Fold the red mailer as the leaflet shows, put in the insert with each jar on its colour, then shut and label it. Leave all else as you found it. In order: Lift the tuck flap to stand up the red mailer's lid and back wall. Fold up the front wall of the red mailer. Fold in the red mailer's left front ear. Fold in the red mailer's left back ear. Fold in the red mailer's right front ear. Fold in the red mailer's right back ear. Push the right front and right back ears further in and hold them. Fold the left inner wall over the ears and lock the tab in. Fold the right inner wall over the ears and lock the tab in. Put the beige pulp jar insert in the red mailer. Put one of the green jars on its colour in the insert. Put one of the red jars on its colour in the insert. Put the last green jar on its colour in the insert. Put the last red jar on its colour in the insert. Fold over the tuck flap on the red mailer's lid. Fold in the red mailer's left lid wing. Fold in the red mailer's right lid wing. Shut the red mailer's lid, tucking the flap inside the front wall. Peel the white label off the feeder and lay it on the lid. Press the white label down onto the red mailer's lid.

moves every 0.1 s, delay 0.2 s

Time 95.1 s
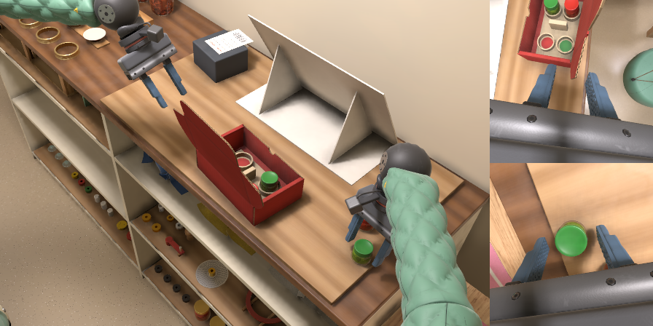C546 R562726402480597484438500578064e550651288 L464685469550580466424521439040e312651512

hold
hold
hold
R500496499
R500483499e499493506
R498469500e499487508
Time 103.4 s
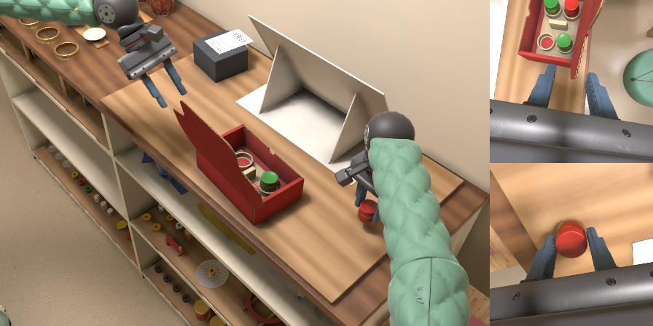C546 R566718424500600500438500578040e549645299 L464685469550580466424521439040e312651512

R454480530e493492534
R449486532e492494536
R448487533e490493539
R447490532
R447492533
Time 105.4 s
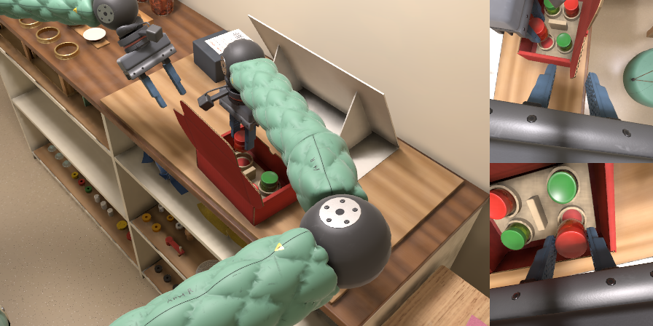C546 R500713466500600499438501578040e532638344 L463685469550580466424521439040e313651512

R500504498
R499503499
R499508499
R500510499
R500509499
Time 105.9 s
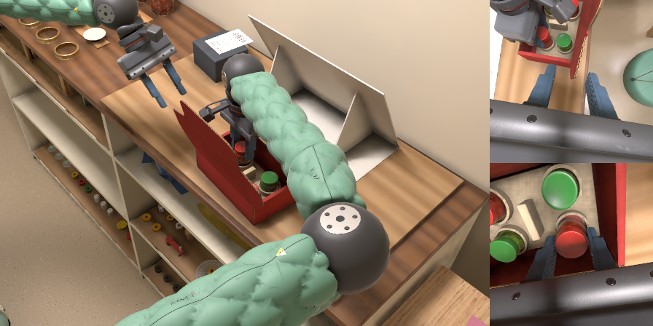C546 R501720466500600500438500578040e533643345 L463685469550580466424521439040e313651512

R499504499
R499500498500500500513
hold
hold
hold
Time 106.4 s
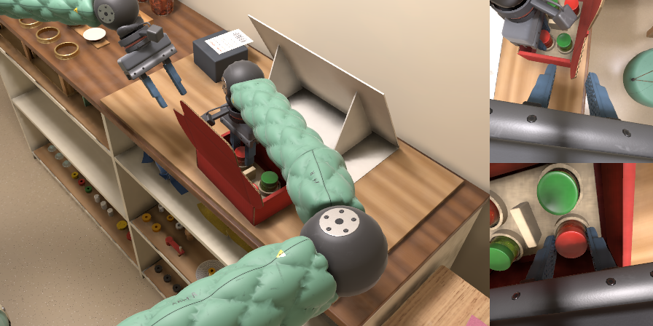C546 R501724466500600499438501578040e533645345 L464685469550580466424521439040e313651512

R500496499 L500498498
R500482499 L501498495
R500465498501501500500 L503498491
R501450493501504500500e499477495 L504498487
R502441487501509501495e500472491 L505499484
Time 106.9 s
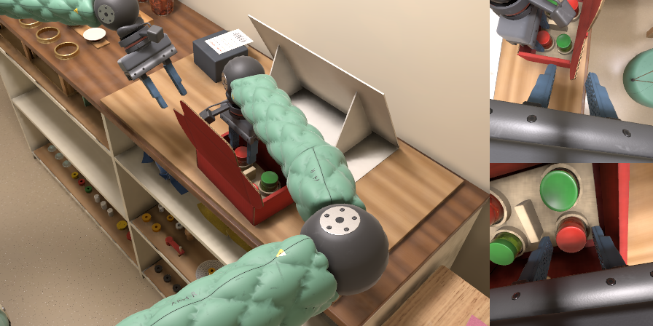C546 R501720466500600500438500578053e533644345 L464685468550580466424521439040e313651513

R503436481502516502500e503471482 L505498484
R503438475503524503490e505472476 L505498485
R500444472503530504500e505475474 L505498488
R496449474503535506494e504477473 L504499490
R491455476503538507500
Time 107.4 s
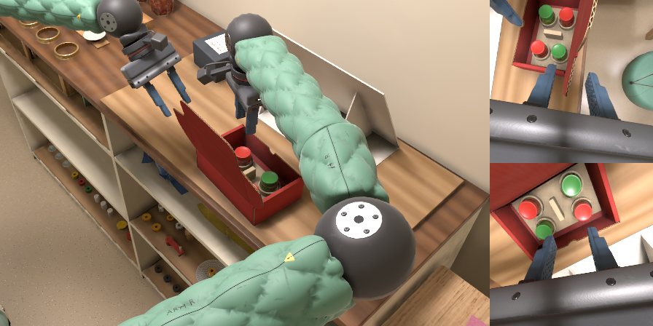C546 R502692458498600503458496591042e535627334 L467685462550580466424521439040e318650514

R488463479502539508494
R486470482502539508500
R484475483502540509494e500485483
R484478484501539510500e499484483
R484480484500538511494e499486485
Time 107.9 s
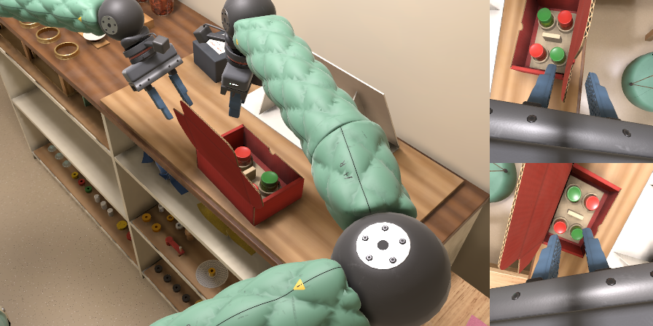C546 R497670446490599513532491594024e537615319 L468685460550580466424521439040e320650514

R484481485499538511500e498487486
R483482486499538512495e497486486
R483486488499535512500
R482490490499533512496
R481497492498532512500
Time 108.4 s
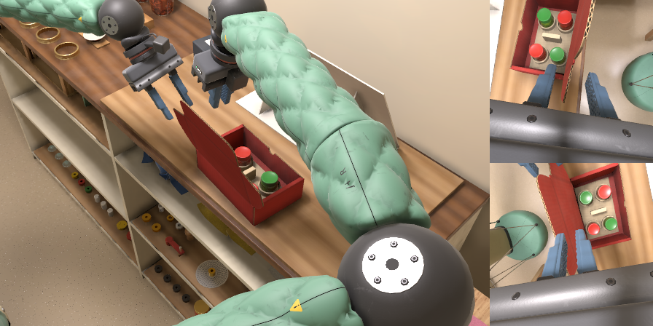C546 R488660439483596522586504551013e536604307 L468685460550580466424521439040e320650514

R480504495498531512491
R474514498497533513500e496492504
R471522502497533514500e494492510
R474526505497527512500e496497515
R480526505498519509500e498503517
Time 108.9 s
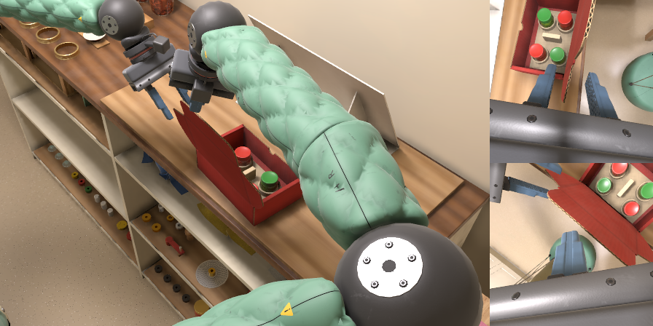C546 R477663437477593530596526493000e534598302 L468685460550580466424521439040e320649514

R488515502499510505500
hold
hold
R500498498500500500500
L500500498
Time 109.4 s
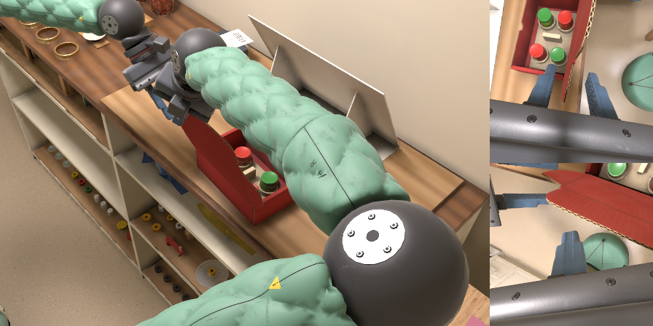C546 R470672439474591533588536470000e532595306 L468685460550580466424521439040e320649514

R501500502 L505507495
R503501505 L510516491
R505501506 L512520489501501500500
R505501505 L512518489
R502500502 L507509493
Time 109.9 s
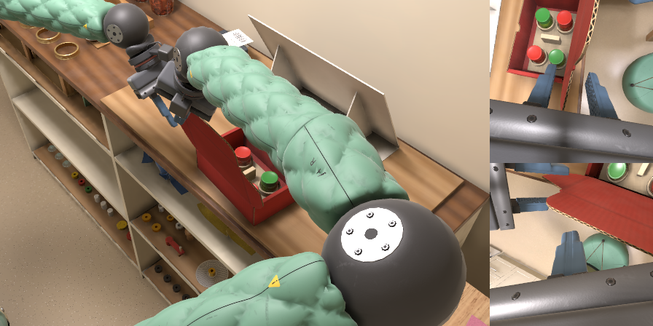C546 R470673440474591533588536470000e532596307 L470689458550580466424521439040e323650515

L502502496500500499460
hold
hold
hold
hold
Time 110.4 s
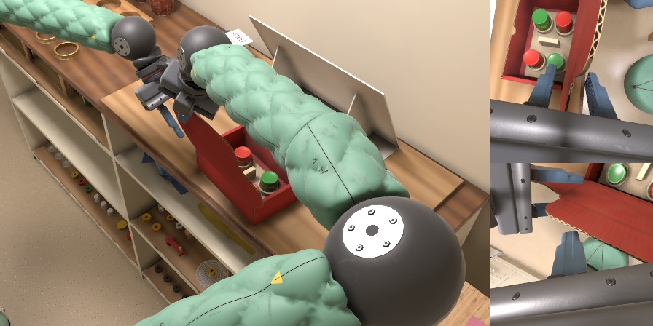C546 R472673442474591533588536470000e532597309 L473694456550580466423522440028e327650516

hold
R501498499 L499499498
R507496504
R514494509
R517495512
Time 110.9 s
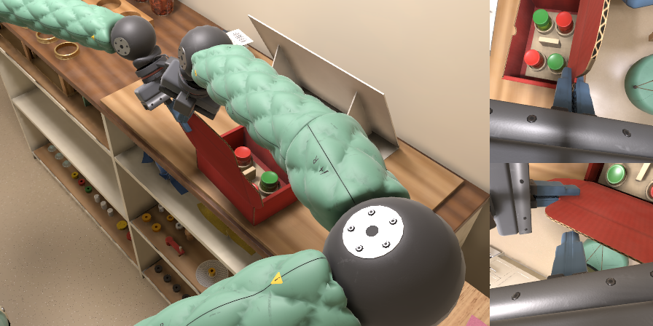C546 R472673442474591533588536470000e532597309 L473694456550580466423523440003e327650516

R519497514
R519502513
R518506513
R516511511501501499500
R514515509
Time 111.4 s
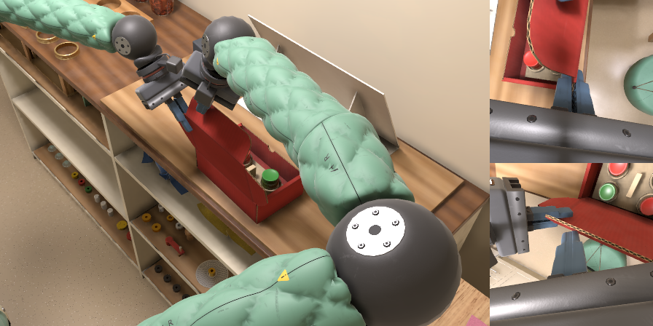C546 R481674449473591532588537470000e534601312 L474694456550580466424522439003e327650516

R512519506e503514512
R508522504e503514511 L498499497500501500500
R503522501e503514510
R500521498e503514508
R499514498e502511507
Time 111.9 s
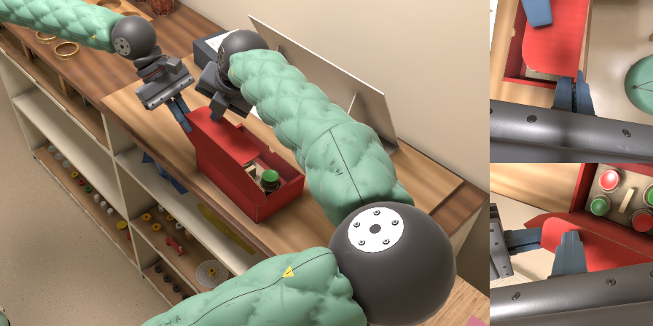C546 R486682453474591533588537469000e535607316 L474694456550580467424522439003e327650516

R501506499e501507506
R512497503
R524490505
R535476500
R539463489501499499510
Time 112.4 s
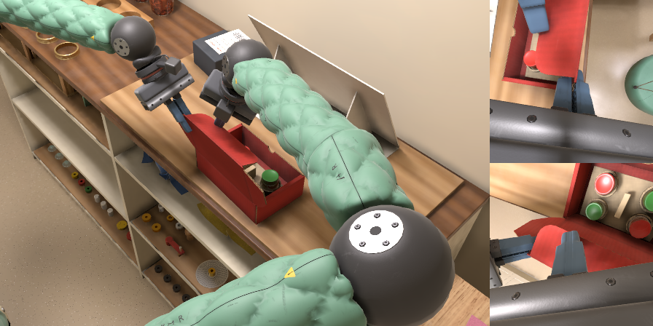C546 R490687454474591533588536469000e536609316 L473694456550580467424523439003e327650516

R537458474505492497507 L499499498
R531464462509485494514
R519478452515476489500e514516446
R504495449518470485512
R492509445519468483500
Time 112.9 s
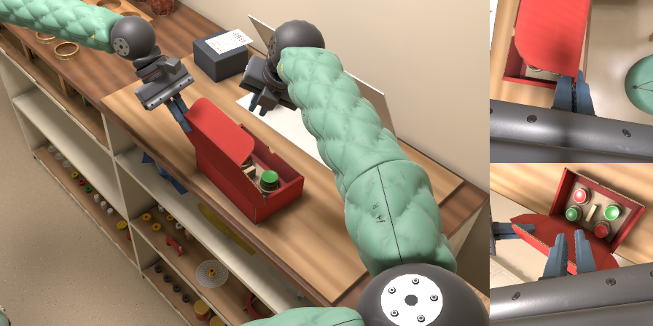C546 R509670444474589538594533486014e540611301 L473694456550580466424523439003e327650516

R483518445519469482508
R477525445518471482500
R475529448517473482504e502533446
R480533458513478485500
R487537469510484489500
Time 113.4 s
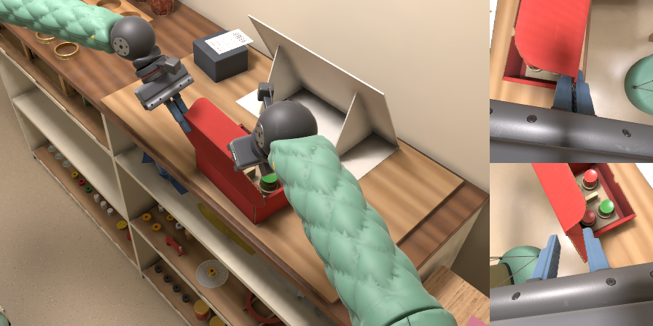C546 R504676418476582553591500541032e546625266 L473694456550580466424522439003e326651516

R498536485505492494500
R505532497
R505519501
R501506500500500500500
hold
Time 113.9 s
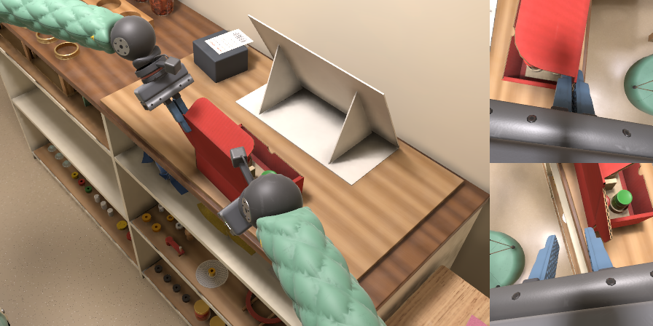C546 R500696405476577559577478560036e547638252 L473694456550580466424522439003e326651516

hold
R508498504500499501500e502503506
R516497511500498501500e503504512
R517498516e504504518
R513498519500499500500
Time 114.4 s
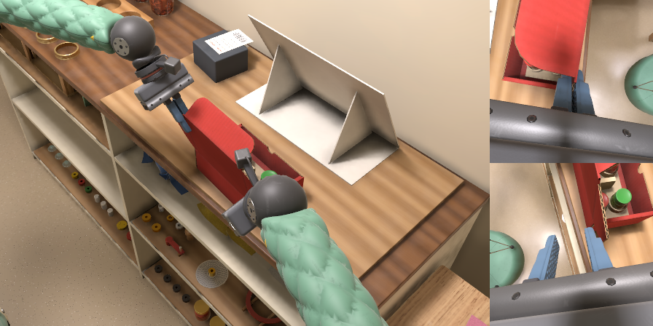C546 R502696407475577559576478561036e547640252 L473694456550580466424523439003e326651516

R507499522
R501499524
R493500524
R488501522
R483503516e502499527
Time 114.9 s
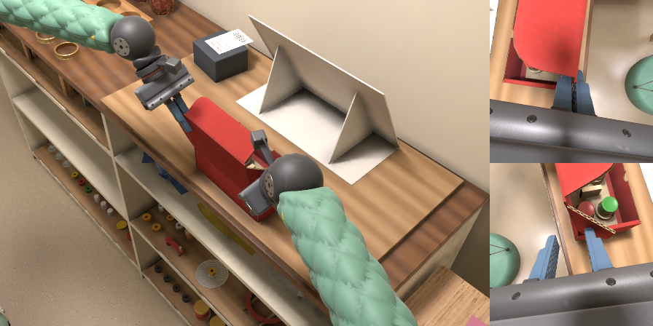C546 R507696418474577558575478562035e548640262 L473694456550580467424523439003e326651516

R482502511
R487500505
hold
hold
R498499499500500500464
